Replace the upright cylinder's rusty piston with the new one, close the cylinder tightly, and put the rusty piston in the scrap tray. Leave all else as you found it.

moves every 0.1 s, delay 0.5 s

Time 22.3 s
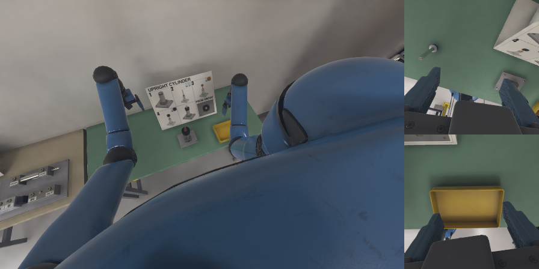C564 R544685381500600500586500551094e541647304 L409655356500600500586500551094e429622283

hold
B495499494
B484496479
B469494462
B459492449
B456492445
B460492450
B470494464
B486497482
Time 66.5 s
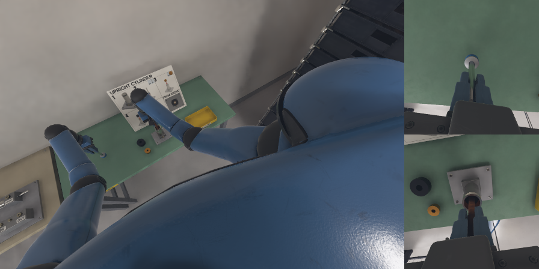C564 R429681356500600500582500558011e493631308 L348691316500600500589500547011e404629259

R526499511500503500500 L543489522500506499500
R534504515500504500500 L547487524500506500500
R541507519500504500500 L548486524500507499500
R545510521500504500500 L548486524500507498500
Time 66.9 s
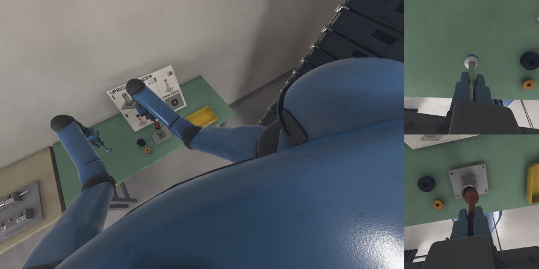C564 R432670357500600500584500555011e492630309 L360684323499600500591500541011e410632261

R546512521500505499500 L547485524501506498500
R545513521500505499500 L547485524501506497500
R544513521500504500500 L547486523501507496500
R545513521500504500500 L547489523501507493500
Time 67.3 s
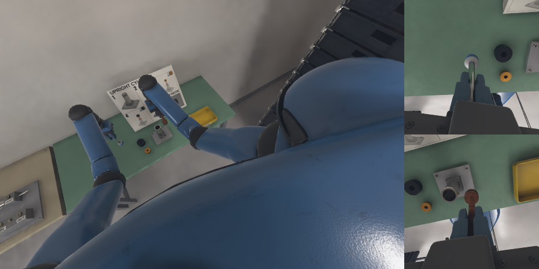C564 R444671363499600500586500551011e499633310 L379679333500600500595500532011e418634264

R545513520500505500500 L547491523502506490500
R545513521500505499500 L544495520502505488500
R544512520501505499500 L537499516502504488500
R538510518501504500500 L525503511502503492500
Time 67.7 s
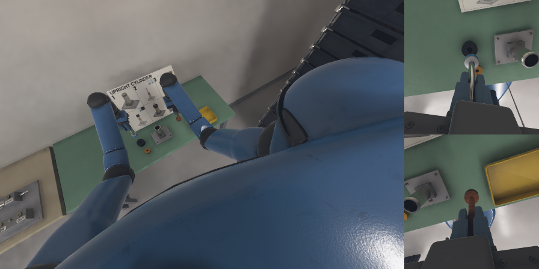C564 R464676373500600500590500545011e509638311 L400673343504600501597496523011e425632269

R531509514500503500500 L513505506501501496500
R522506510 L505503502
R514502506501501500500 L501500500
R507500502501501500500
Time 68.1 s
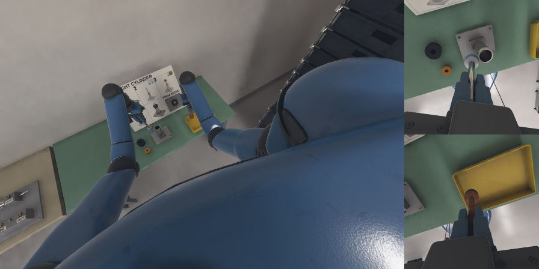C564 R484682382500600500592500538011e518640312 L419670353518598502597481514011e430629276

R502500500
hold
hold
L500504499
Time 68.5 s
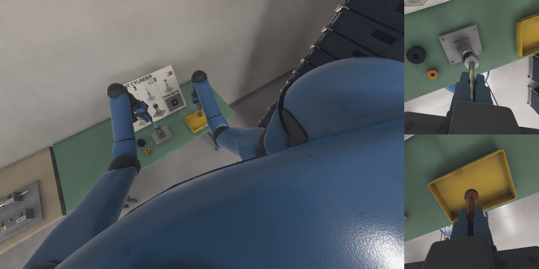C564 R496686388500600500594501534011e523640314 L425672356524597503596476512011e431627277

L500508499
L500507499
L499503500
L497501499
L496500499
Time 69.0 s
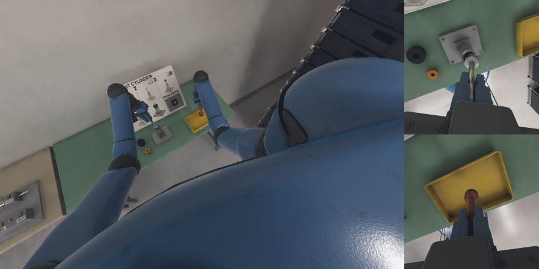C564 R497686389500600500594500534011e524641314 L425672356524597503596476512011e431627277

L499500499500500504500
L503501500499500509500
L507504500499500514500
L510506501498500515500
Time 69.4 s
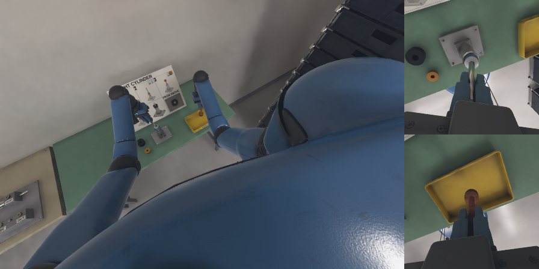C564 R497686389500600500594500534011e524641314 L425675355524597503596476512011e431628277

L506504501499500510500
hold
hold
L499499499
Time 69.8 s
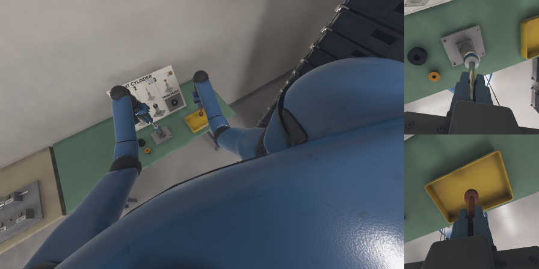C564 R497686389500600500594500534011e524641314 L425675355519598502597481512011e432628277

L500500499
L502506500499500504500
L504513500499500506500
L503520500
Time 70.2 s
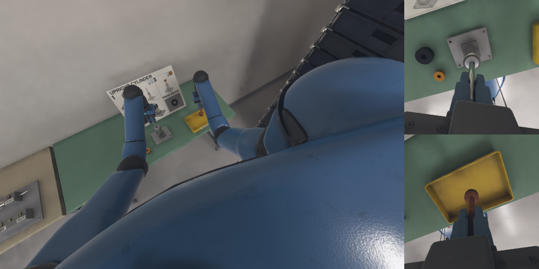C564 R497686389500600500594500534011e524641314 L428677356505600501599495512011e437629277

L502525500500500501500
L500524499
L500520499
L500515499
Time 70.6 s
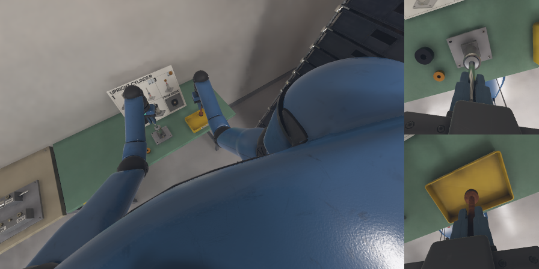C564 R497686389500600500594500534011e524641314 L428678356503600501599496512011e438629277

L500510500500500500525
L501505500
hold
L500500499
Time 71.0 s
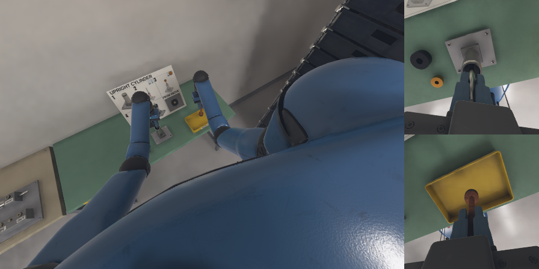C564 R497686389500600500594500534011e524641314 L429689356500600500599500512011e439630276

hold
hold
hold
hold
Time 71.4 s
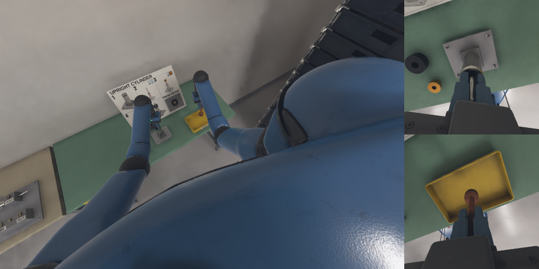C564 R497686389500600500594500534011e524641314 L429693356500600500599500512020e439629277

L500487499
L500474500
L500469500
L500470499500500500532
L497476494
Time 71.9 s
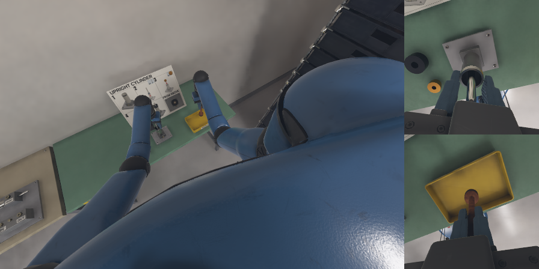C564 R497686389500600500594500534011e524641314 L429694356500600500599500512036e439629277

L493484488
L485492477
L479498467
L475503462
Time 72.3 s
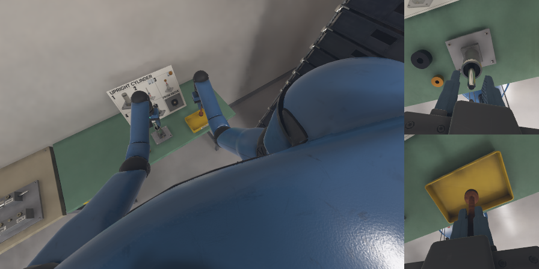C564 R497686389500600500594500534011e524641314 L429685356500600500599500512036e439630276

L475508461
L478516466
L483525472
L487534479
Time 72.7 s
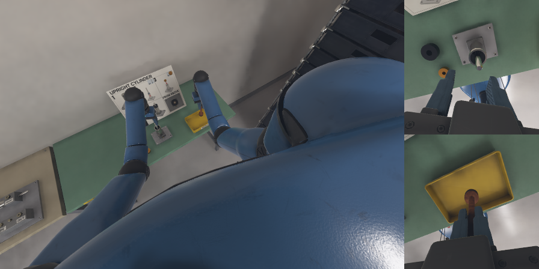C564 R497687389500600500594500534011e524641314 L426677350500600500599500512058e438633272

L490541485
L494540490
L497534495
L499524498
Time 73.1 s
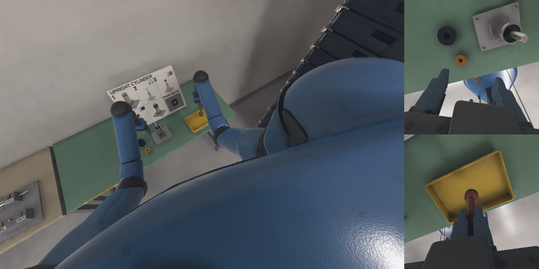C564 R497686389500600500594500534011e524641315 L415681335500600501599500512068e436641259

L500515499
L501507500
hold
L500499500
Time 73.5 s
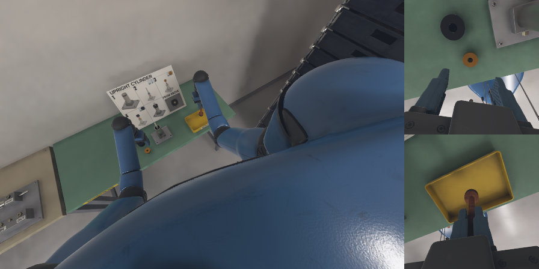C564 R497686389500600500594500534011e524641314 L411697327500600500599500512068e435645252

hold
L500501499500500500490
L500512500
L500524500
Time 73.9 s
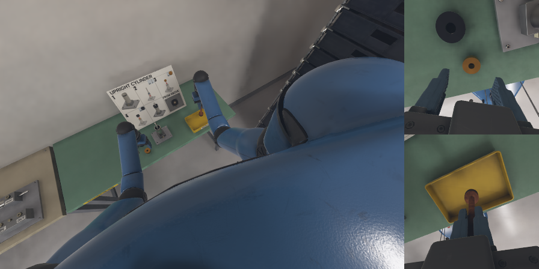C564 R497686389500600500594500534011e524641314 L411705327500600500599500512068e436645251

L499528499
L499527499
L500521500
L501514499
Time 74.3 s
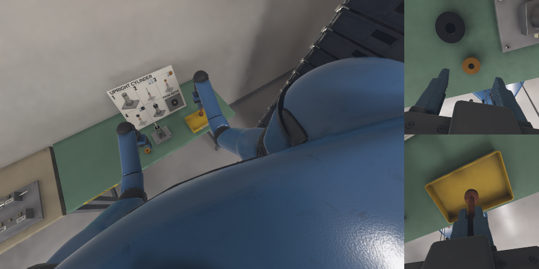C564 R497686389500600500594500534011e524641314 L411706327500600500599500512067e436645251

L501506499
hold
L500499500
L500500500500500500460
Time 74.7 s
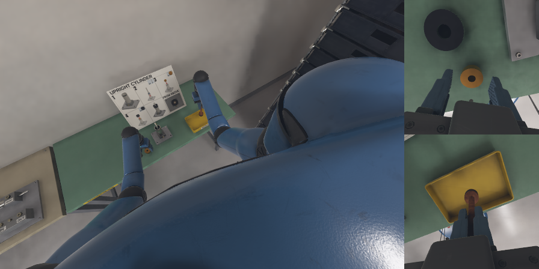C564 R497686389500600500594500534011e524641314 L410718327500600500599500512058e435645252

L500500500500500500460
L500499500500500500460
L500499499500500500460
L500500499500500500460
L500500499500500500490
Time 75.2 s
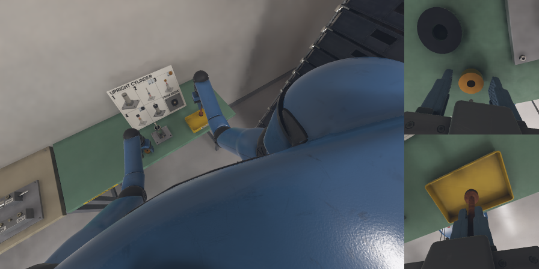C564 R497686389500600500594500534011e524641314 L411721327500600500599500512058e435644253

L500500500500500500490
L500500500500500500490
hold
hold
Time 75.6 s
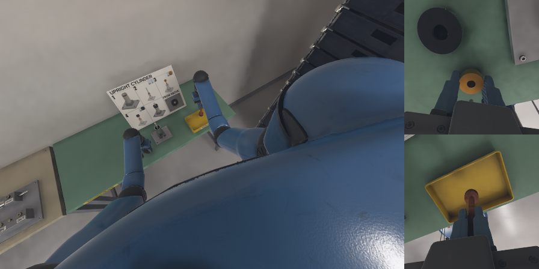C564 R497686389500600500594500534011e524641314 L411721327500600500599500512036e435644253

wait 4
L500501500
hold
hold
L500487500
L500472500
L500458500
L501449500
L502445503
L504446506
L507450512
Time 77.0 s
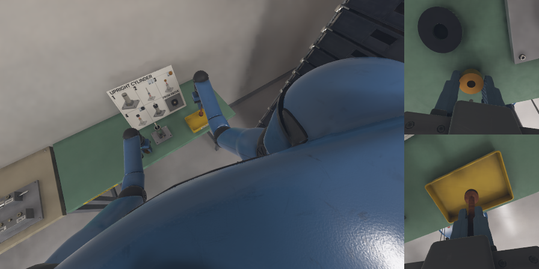C564 R497686389500600500594500534011e524641314 L411719327500600500599500512036e435645252

L511455517
L515464523
L518474529
L522485535
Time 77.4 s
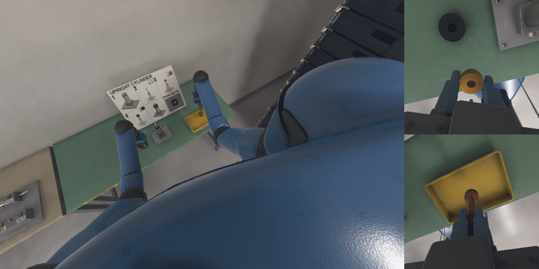C564 R497686389500600500594500534011e524641314 L411698327500600500599500512036e436645251

L525492539
L524497536
L520500530
L513504519
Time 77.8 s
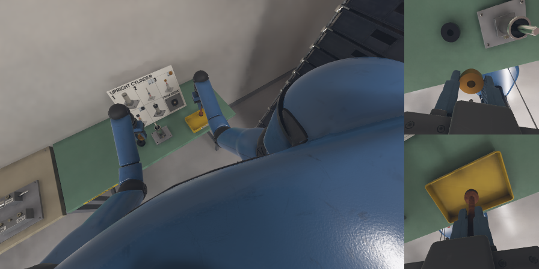C564 R497686389500600500594500534011e524641314 L416679334500600500599500512036e435641260

L506506510
L502504503
hold
hold
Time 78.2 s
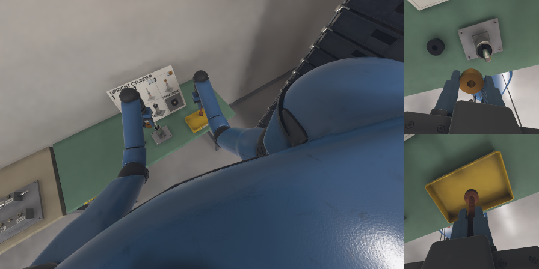C564 R497686389500600500594500534011e524641314 L425675350500600499599500512036e438632273

hold
L501504500
L501509500
L500514499
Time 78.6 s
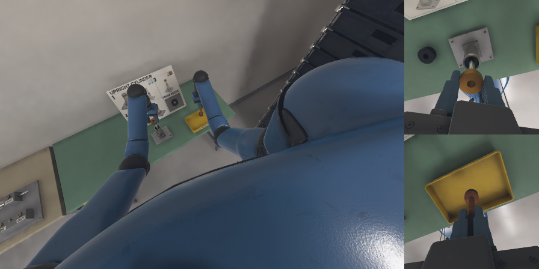C564 R497686389500600500594500534011e524641314 L429677356500600500599500512036e439629278

L500517499
L500521499
L500522499
L500518500
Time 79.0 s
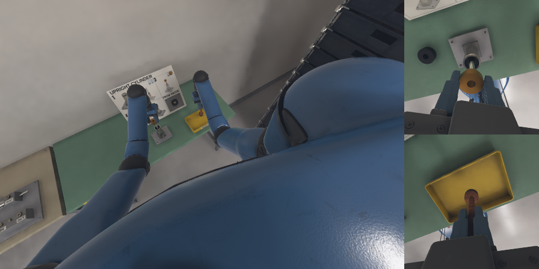C564 R497686389500600500594500534011e524641314 L429678356500600500599500512036e439629278

L500514500
L500510500
L500508499500500500522
hold
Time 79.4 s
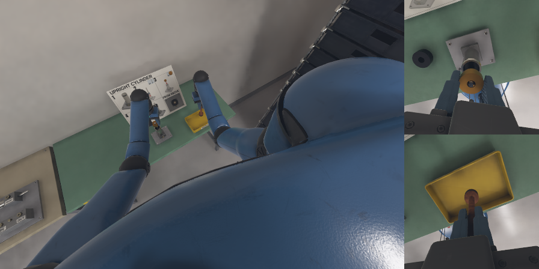C564 R497686389500600500594500534011e524641314 L429686356500600500599500512036e439629277

hold
hold
hold
hold
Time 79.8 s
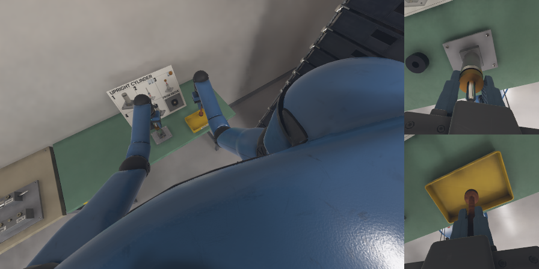C564 R497686389500600500594500534011e524641314 L429693356500600500599500512036e439629277

hold
hold
hold
hold
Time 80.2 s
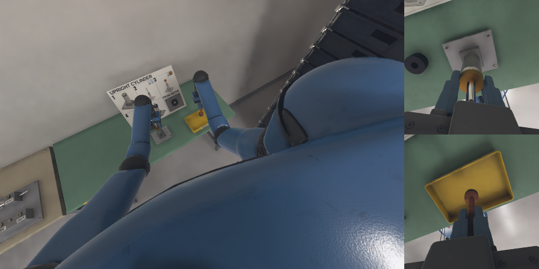C564 R497686389500600500594500534011e524641314 L429694356500600500599500512036e439629277

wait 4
L500486499
L501473499
L501469500
L499470499500500500524
L494476497
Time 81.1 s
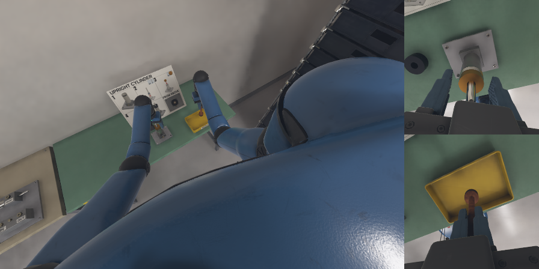C564 R497686389500600500594500534011e524641314 L429694356500600500599500512058e439629277

L487484494
L475492489
L464497484
L458503480
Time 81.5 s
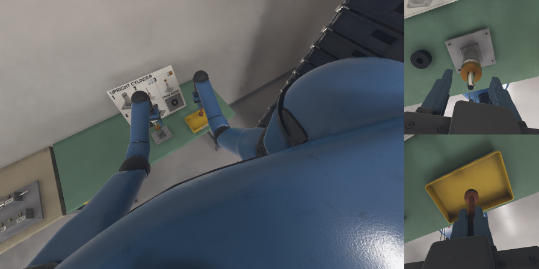C564 R497686389500600500594500534011e524641314 L429685356500600500599500512058e439629277

L457508480
L463515483
L470523486
L477534489
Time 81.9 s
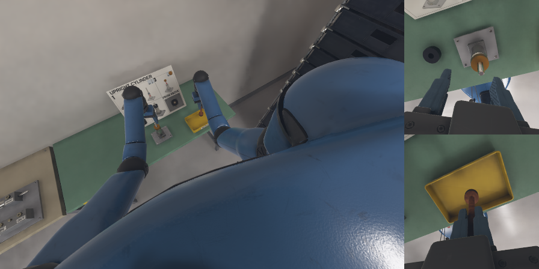C564 R497686389500600500594500534011e524641314 L423677353500600500599500512070e436630275

L483540492
L490539495
L495534497
L498525499
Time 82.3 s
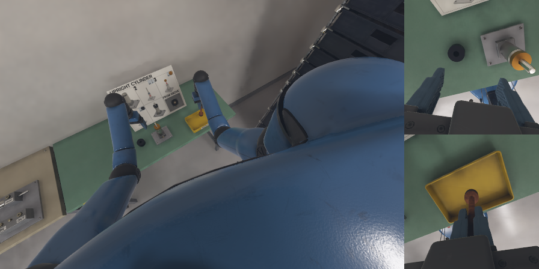C564 R497686389500600500594500534011e524641314 L406681346501600500599499512082e430633270

L500515500
L501506500
hold
hold
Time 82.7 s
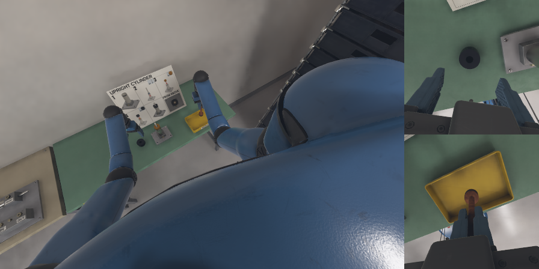C564 R497686389500600500594500534011e524641314 L398697342501600500599499512082e427634268

hold
L499514500500500500490
L499529499
L500534499
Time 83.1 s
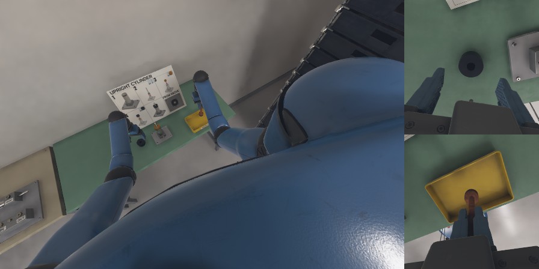C564 R497686389500600500594500534011e524641314 L397705341500600500599500512082e426634268

L500532500
L500524500
L500515499
L500507499
